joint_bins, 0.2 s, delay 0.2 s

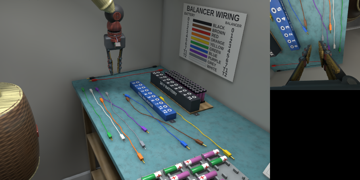R joints -8 17 30 91 15 40 -85, 604 123 151, 3 17 -99, -99 16 -1, 25. Torso joints 295. Base. Camera 239 -877 576, 38 80 -45, 90 -43 0

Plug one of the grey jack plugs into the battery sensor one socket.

126 127 130 131 129 124 127 48 128 128 128 128
